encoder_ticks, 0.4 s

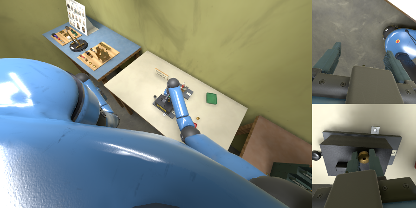R joints -35 25 76 0 -100 38, 493 72 98, 0 0 -100, -5 -100 0, 23. L joints 60 15 95 0 -110 -60, 300 596 123, 0 0 -100, 0 -100 0, 94. Torso joints 801. Base. Camera 87 23 855, 40 16 -90, 38 -93 0
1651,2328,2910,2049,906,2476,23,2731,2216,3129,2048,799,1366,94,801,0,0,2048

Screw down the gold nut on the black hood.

1652,2328,2909,2049,907,3054,0,2730,2216,3129,2048,799,1366,94,801,0,0,2048
